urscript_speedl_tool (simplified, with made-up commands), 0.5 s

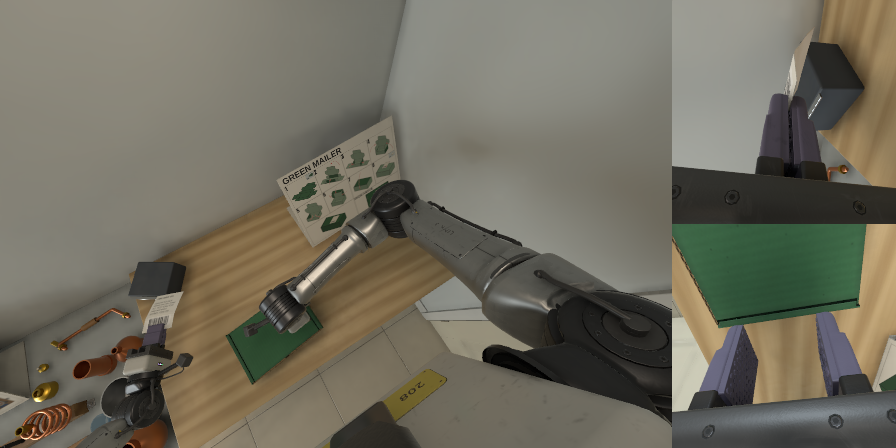R -111 717 23, 0 100 1, -61 -1 79, 47. L -475 713 -25, -19 26 95, 5 97 -25, 0. Base. Head -31 69. Camera 1655, 0 93 36, 100 0 0

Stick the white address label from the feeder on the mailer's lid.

right: speedl(in_tool([0.008, 0.029, 0.008, -0.02, 0.01, 0.01]), a=5)
right: rq_move(221)
left: speedl(in_tool([0.238, 0.027, -0.136, 0.00, -0.44, -0.11]), a=5)
left: rq_move(254)
set_base([0.000, 0.000, 0.000])
set_head([0.00, 0.00])
